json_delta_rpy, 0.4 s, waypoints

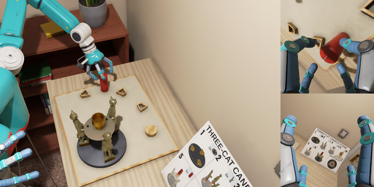R 404 -172 483, 74 67 -7, 63 -73 -25, 126, tips 0 -73 123, 72 0 123, 0 72 123, -72 0 123. L 331 486 112, 44 -17 -88, -83 -46 -33, 61, tips 0 38 123, 36 0 123, 0 -37 123, -37 0 123. Base. Camera 674 -409 1024, -12 66 -74, 98 21 2

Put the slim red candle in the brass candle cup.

{"right": {"position": {"x": 0.1, "y": 0.0, "z": 0.0}}, "left": {"position": {"x": 0.3, "y": 0.0, "z": -26.8}, "grip": 0.50, "thumb": {"thumb_x": 0.0, "thumb_y": 0.8, "thumb_z": 0.0}, "index": {"index_x": 1.7, "index_y": 0.0, "index_z": 0.1}, "middle": {"middle_x": 0.0, "middle_y": -1.5, "middle_z": -0.2}, "ring": {"ring_x": -1.6, "ring_y": 0.0, "ring_z": 0.0}}}
